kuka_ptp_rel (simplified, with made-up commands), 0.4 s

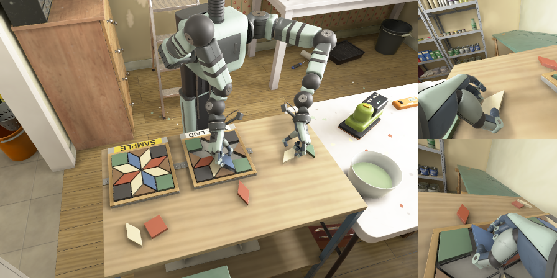R joints 137 5 17 133 46 33 91, 485 -244 43, 48 24 -84, 44 -90 0, 21, tips 14 16 91, 14 62 92, 5 37 55, -8 35 49. L joints 93 30 74 96 26 17 -22, 572 -16 29, -4 -62 -79, -100 6 0, 27, tips 13 -12 91, 13 -67 91, 5 -37 62, -8 -34 55. Torso joints 792. Base. Camera 1001 -658 874, -57 37 -73, 55 83 -1

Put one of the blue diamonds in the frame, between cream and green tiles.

R: PTP_REL {A1 -3.16, A2 -0.68, A3 -0.50, A4 -1.04, A5 -0.03, A6 2.27, A7 0.70}
R: GRIP(18.0)
R: SET_thumb({thumb_x 0.0, thumb_y -1.7, thumb_z 0.8})
R: SET_index({index_x -1.1, index_y 1.9, index_z 1.0})
R: SET_middle({middle_x 0.0, middle_y -0.4, middle_z 0.9})
L: PTP_REL {A1 0.01, A2 0.04, A3 0.00, A4 0.10, A5 0.00, A6 0.06, A7 0.01}
L: GRIP(27.6)
